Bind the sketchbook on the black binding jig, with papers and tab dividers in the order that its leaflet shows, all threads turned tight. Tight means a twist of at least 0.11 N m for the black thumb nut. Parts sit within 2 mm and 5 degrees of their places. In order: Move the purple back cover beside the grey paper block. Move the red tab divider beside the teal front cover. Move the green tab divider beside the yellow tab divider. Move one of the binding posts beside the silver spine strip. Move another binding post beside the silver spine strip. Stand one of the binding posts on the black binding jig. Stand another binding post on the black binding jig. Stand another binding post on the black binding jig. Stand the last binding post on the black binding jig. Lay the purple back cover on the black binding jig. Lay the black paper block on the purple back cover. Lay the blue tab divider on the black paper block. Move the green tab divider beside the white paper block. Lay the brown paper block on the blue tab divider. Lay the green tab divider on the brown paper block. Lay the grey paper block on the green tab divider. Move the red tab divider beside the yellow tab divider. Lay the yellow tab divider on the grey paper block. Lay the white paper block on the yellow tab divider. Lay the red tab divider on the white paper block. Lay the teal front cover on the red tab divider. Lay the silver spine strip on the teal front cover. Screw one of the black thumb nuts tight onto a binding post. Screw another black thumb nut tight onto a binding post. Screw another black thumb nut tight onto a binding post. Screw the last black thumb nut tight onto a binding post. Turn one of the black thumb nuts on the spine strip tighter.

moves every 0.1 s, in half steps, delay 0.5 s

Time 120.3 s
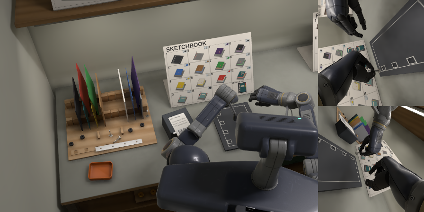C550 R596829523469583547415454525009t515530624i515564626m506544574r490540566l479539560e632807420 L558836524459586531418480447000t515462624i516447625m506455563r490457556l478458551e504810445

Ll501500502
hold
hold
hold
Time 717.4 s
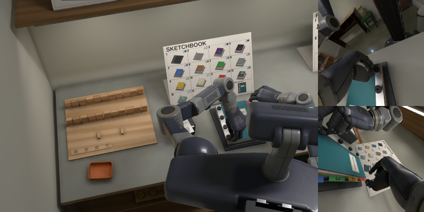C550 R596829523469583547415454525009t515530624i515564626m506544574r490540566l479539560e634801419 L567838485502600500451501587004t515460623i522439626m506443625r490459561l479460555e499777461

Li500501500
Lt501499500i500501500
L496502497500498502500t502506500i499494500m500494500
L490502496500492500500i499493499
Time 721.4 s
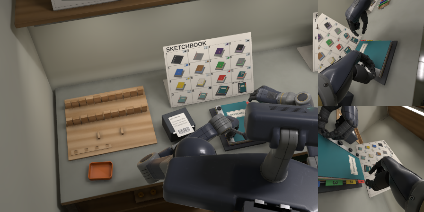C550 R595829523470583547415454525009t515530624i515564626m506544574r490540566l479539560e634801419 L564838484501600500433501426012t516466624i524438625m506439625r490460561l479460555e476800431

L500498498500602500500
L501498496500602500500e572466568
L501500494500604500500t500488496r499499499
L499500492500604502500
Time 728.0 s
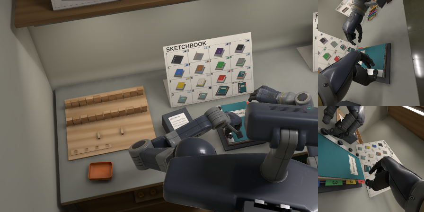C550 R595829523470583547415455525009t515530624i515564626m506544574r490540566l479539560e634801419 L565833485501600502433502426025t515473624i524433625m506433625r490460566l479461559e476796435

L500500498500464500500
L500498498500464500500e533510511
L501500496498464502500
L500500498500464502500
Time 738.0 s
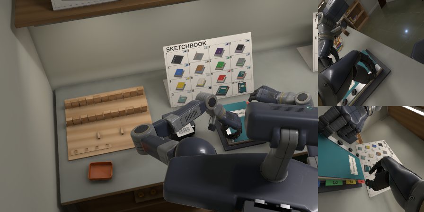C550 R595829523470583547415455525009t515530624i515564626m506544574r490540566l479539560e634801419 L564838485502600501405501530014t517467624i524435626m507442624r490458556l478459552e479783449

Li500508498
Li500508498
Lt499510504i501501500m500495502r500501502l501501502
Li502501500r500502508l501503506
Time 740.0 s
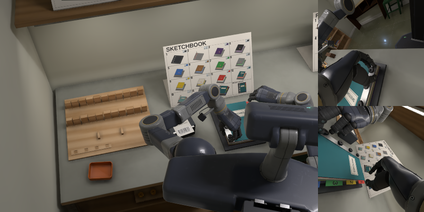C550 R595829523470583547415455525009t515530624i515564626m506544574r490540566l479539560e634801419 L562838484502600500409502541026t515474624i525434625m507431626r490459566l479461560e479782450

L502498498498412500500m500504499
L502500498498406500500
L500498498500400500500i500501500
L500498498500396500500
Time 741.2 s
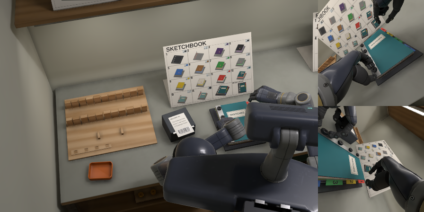C550 R595829523470583547415454525009t515530624i515564626m506544574r490540566l479539560e634801419 L563838484504600501523500403022t515472624i524435625m506435625r490459566l479461560e498811429

L500500498500508500500e491496505
L500500498500514500500t500495500i500505500
L501500496500520500500t500499499i499502499m500501499
L501500496500526500500t500495499i499504499m500502499r500500499l500500499
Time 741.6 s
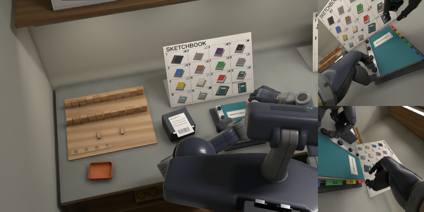C550 R595829523470583547415455525009t515530624i515564626m506544574r490540566l479539560e634801419 L563838484503600501529500404023t515472624i524435625m506434626r490459566l479461560e500811430

L499500496500538500500t501491497i499506498m500504498r500500497l500500497
L498500498502564500500t501489497i499507498m500505498e444486483
L500500498502588500500t501490497i499509497m500504498r500500497l501500497
L499500496502598500500i499510497r500500497l501499498e417454503
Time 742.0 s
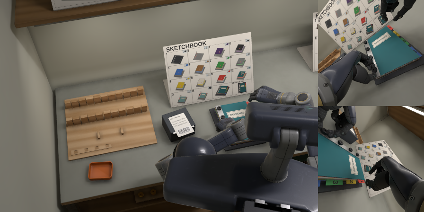C550 R595829523470583547415454525009t515530624i515564626m506544574r490540566l479539560e634801419 L563838484503600501520500402015t515468624i524437626m506440625r490459566l479461560e497811429

L499500496502600500500t501493498i499509498l501499498
L499502496502598500500r500500497l500500498
L499502494500594500500l500500498
L499500496500590500500t501496499i498513496r500499497l500500498
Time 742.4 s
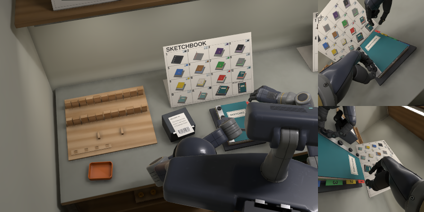C550 R595829523470583547415454525009t515530624i515564626m506544574r490540566l479539560e634801419 L563838484502600500474501404009t515464623i524436626m506445623r490459563l479461557e485808426

L499500496500588500500t501496499i498512496m500501500l500500498
L499498496502590500500r499499498l500499498
L499498496502596500500m500499501r499499498
L499498494500600500500i498514496m500498501
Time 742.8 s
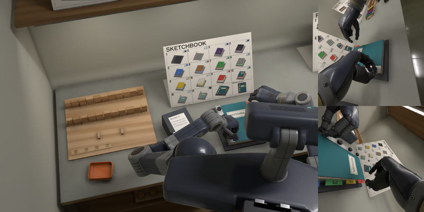C550 R595829523470583547415454525009t515530624i515564626m506544574r490540566l479539560e634801419 L563838484502600501416502446008t515462623i525434627m506446623r490459559l479460554e471793433

L497500491500602500500r500499499l500499499
L497500491502604502500t501494498i499514497r500499499e580466567
L494500489501604504500e589458565
L490500486499586504500e578466547
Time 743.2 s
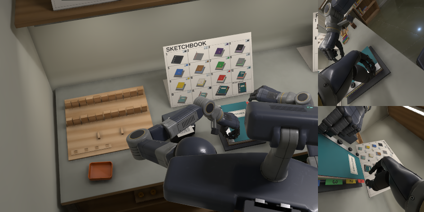C550 R595829523470583547415454525009t515530624i515564626m506544574r490540566l479539560e634801419 L563838485502600501401502511006t516462623i524432627m506448622r490458557l479459552e474785444

L488500488499548504500i502514496e547484524
L485500492499516506500t501493498i502512497m500501500
Lt501497499
hold
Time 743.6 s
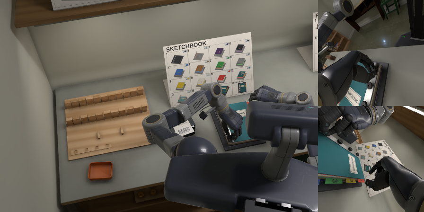C550 R596829523469583547415454525009t515530624i515564626m506544574r490540566l479539560e634801419 L565838486505600502435502576010t515463623i521432627m506446623r490457556l478458551e490779457

L498500500500500500500t499510504i502502500m501493503r500503510l501503509
Lm501492503
Li501503499m501494502
Lm500499500r500500502l500500502
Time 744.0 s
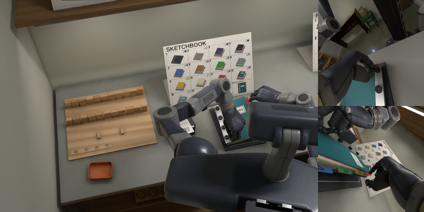C550 R596829523469583547415454525009t515530624i515564626m506544574r490540566l479539560e634801419 L565838484505600501451502587000t516456621i522439626m506446623r490457556l478458551e496777460

Lt500503500i501505498r500500501
hold
Li500504499m500501500
L496496497t503498499
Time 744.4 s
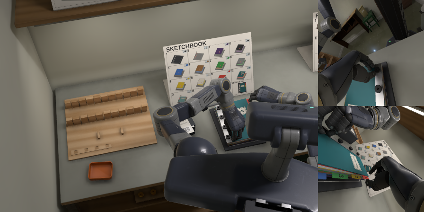C550 R596829523469583547415454525009t515530624i515564626m506544574r490540566l479539560e634801419 L566838485507600501450502587010t515464624i523438626m507439626r490460565l479461559e496777460

L498490498t504497499
L498486498i499505499
L498486498t503496500
L500486498t502495500
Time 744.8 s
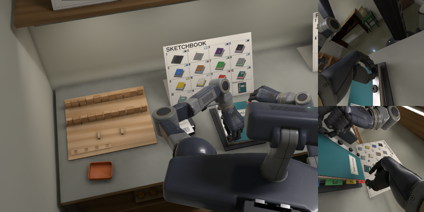C550 R595829523470583547415455525009t515530624i515564626m506544574r490540566l479539560e634801419 L565838485506600501451502587014t513468625i524439626m506440625r490460566l479461559e495777460

L502486498t501497500i499503499
L503488496t499500500i500499500
L501488496i500497501
hold
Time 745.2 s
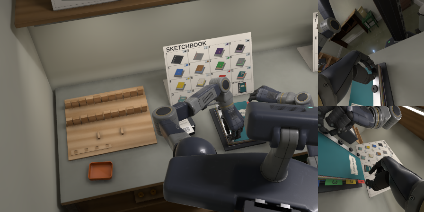C550 R595829523470583547415454525009t515530624i515564626m506544574r490540566l479539560e634801419 L564836485505600501451502587011t516467624i524441625m507441625r490460566l479461559e495776460

L500496498t499501500
L500498498
hold
Lt500501500i500498500m500499500
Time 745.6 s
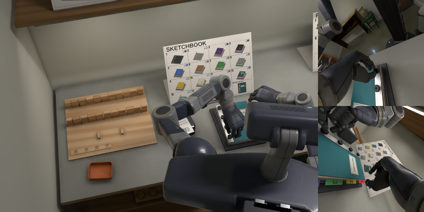C550 R595829523470583547415454525009t515530624i515564626m506544574r490540566l479539560e634801419 L565833485505600501451502587008t516465624i524443625m507441625r490460566l479461559e495775460

L500498498500494500500t500508500i500492500m500492500
L500498498500488500500
L499500496500478500500e483502493
L499500496500470502500
L498500498500466502500
L498500498500464500500
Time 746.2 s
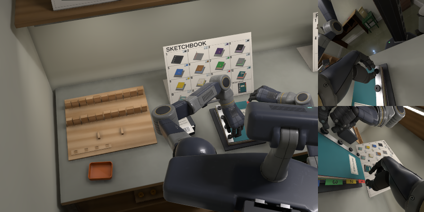C550 R595829523470583547415454525009t515530624i515564626m506544574r490540566l479539560e634801419 L565833485505600501451502587011t515466624i524440626m507440625r490460566l479461559e495775460

L498498498500464500500
L498498498498466502500e474506484
L498500498498466502500
L500500498500464500500
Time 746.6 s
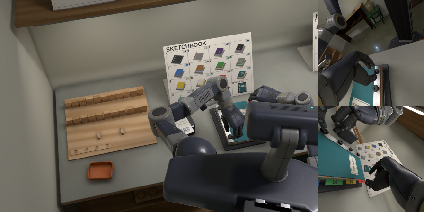C550 R595829523470583547415454525009t515530624i515564626m506544574r490540566l479539560e634801419 L564833484504600501435502576026t515473624i524433626m507433625r490460566l479461559e489777457

L501500496500464500500
L499498496500464502500e476504484
L498498498500466502500
L498500498500466502500
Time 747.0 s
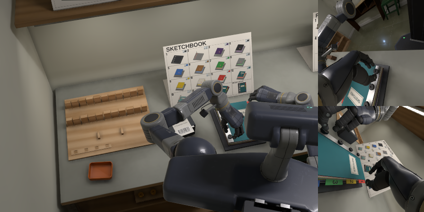C550 R595829523470583547415454525009t515530624i515564626m506544574r490540566l479539560e634801419 L564833484503600501417502556026t515474624i524433626m507433625r490460566l479461559e483779453

L500500498500464500500
L500500498500464500500e482500485
L498500498500466502500
L498498498500466502500
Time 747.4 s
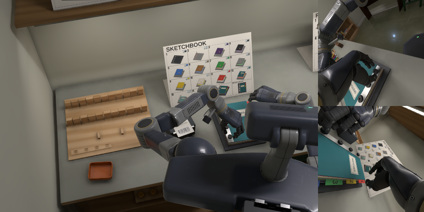C550 R595829523470583547415454525009t515530624i515564626m506544574r490540566l479539560e634801419 L564833484501600501405501531026t515474624i524433626m507433625r490460566l479461559e477781449

L501500496498464500500
L500500498500464500500
L500500498500472502500
L500498498500480502500e496494501
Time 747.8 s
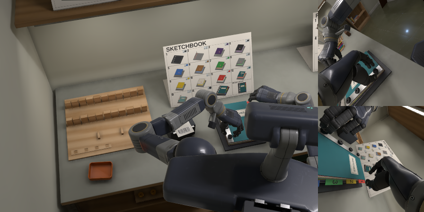C550 R595829523470583547415455525009t515530624i515564626m506544574r490540566l479539560e634801419 L563833484500600501400500505026t515474624i524433626m507433625r490460566l479461559e473781445

L500498498500488500500
L500498498500494500500
hold
hold
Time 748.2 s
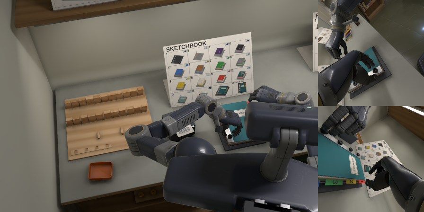C550 R595829523470583547415455525009t515530624i515564626m506544574r490540566l479539560e634801419 L563834484499600500402500479026t515474624i524433626m507433625r490460566l479461559e470782443

hold
L501508496
L501518496
L498522498
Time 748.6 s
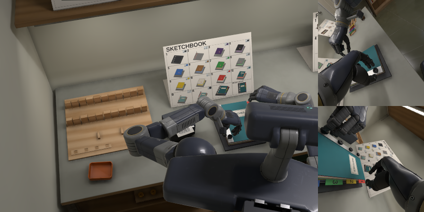C550 R595829523470583547415455525009t515530624i515564626m506544574r490540566l479539560e634801419 L563833484499600500404499471026t515474624i524433626m507433625r490460566l479461559e470781443

L498520500
L500512498
hold
hold
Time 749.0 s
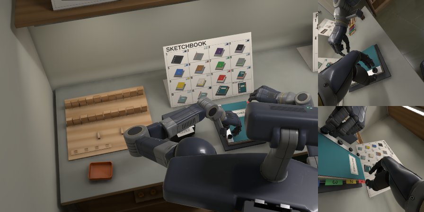C550 R595829523470583547415455525009t515530624i515564626m506544574r490540566l479539560e634801419 L563836484499600500404499471026t515474624i524433626m507433625r490460566l479461559e470782442

Lt500495500i500506500m500504501
hold
Lt500495500i500506499m500505500
Lt500496500i500500499m500505500
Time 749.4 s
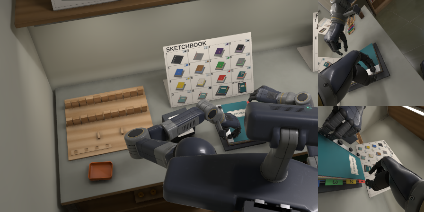C550 R595829523470583547415454525009t515530624i515564626m506544574r490540566l479539560e634801419 L563838484499600500404499471026t515474624i524433626m507433625r490460566l479461559e470784441

Lt500498499i499504499m500502499
Lt501488496i499509498m499505498r500499498l500499499
Lt502478491i498515496m499510495r500500497l501500497
Lt503473489i497517494m499513494l501500497
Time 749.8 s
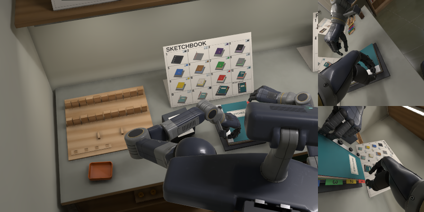C550 R595829523470583547415454525009t515530624i515564626m506544574r490540566l479539560e634801419 L563838484499600500404499471017t515469624i524437626m506437625r490460566l479461559e470784441

Lt503475490r500500497l501500497
Li497517494r500500497
Lt503477491m500511496l500500498
Lt502479491i498516494m500509496r500500497l500500498
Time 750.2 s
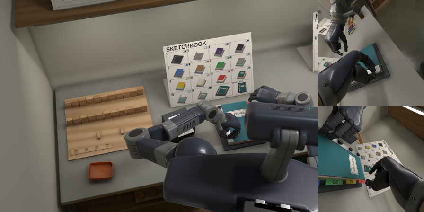C550 R595829523470583547415454525009t515530624i515564626m506544574r490540566l479539560e634801419 L563838484499600500404499471012t515466623i524438626m506439624r490460564l479461558e470784441

Lt502482493i497514495m500508497l500499498
L498502498500512502500t502485494i497512496m500507497r500499497l500499498
L498502500500536502500t502487495i497511496m500506497l500499498
L496502499500550502500t501487496m500505498r500499498
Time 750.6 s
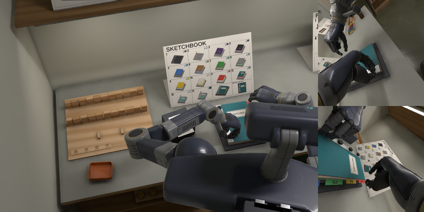C550 R595829523470583547415454525009t515530624i515564626m506544574r490540566l479539560e634801419 L563838484499600500404499471011t515465623i524438626m505440624r490460561l479461555e470784441

L496502497500554500500r500499499l500499499
L498502498500556500500t500484494i498514495m500506498l500499499e530488531
L498500498498558502500t499483494i498516495r499499499
L497500495498546502500i499515495r499499499
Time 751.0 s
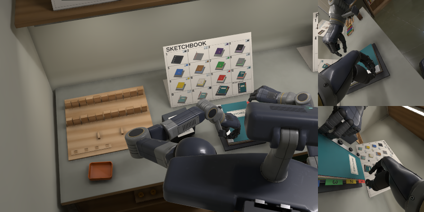C550 R595829523470583547415454525009t515530624i515564626m506544574r490540566l479539560e634801419 L563838484499600500402499483011t516466623i524438626m506440624r490460558l479460552e471783443

Lt500483493i499516495m500505497r500499499
L495500491500508502500
Lt500485494i499516495m500502499r500499499
hold
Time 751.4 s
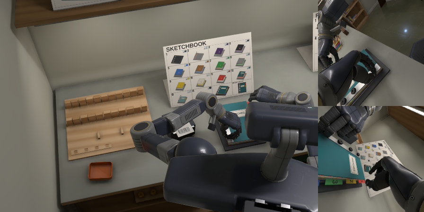C550 R595829523470583547415454525009t515530624i515564626m506544574r490540566l479539560e634801419 L564838485499600500403499523011t517465623i523435626m506443623r490459557l478458551e477781449

L498498498500500500500t500484494i499517495m500502499
hold
L499498496
hold
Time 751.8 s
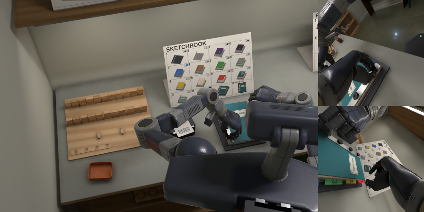C550 R595829523470583547415454525009t515530624i515564626m506544574r490540566l479539560e634801419 L564838485500600500405500531009t518464623i523433627m506445622r490458556l478458551e479781450

L500498498500500500500
hold
hold
hold
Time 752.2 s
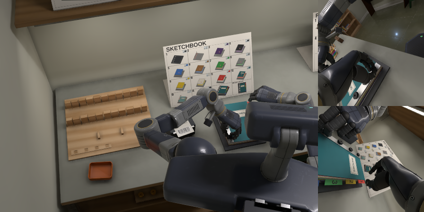C550 R595829523470583547415454525009t515530624i515564626m506544574r490540566l479539560e634801419 L564838486500600500405500531009t518463623i523433627m505446622r490457556l478458551e479781450

hold
L500498498500500500500i498518494
hold
hold
